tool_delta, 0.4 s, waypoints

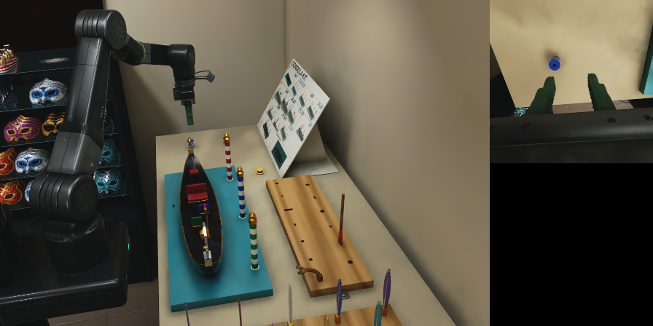R -226 669 1505, 0 100 0, 17 -1 -99, 44. Base. Camera 805, -2 50 87, 100 5 0

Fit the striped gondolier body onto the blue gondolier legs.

R492464569501500500500
